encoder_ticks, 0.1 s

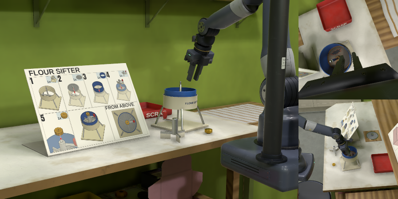R joints -4 15 97 0 45 -2, 515 37 201, 40 4 -92, 10 -99 1, 26. Torso joints 494. Base. Camera -968 1071 408, 86 -48 -16, -49 -87 1
1997,2220,3147,2052,2558,2029,26,494,0,0,2048

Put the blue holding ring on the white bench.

1997,2221,3149,2047,2552,2034,26,494,0,0,2048
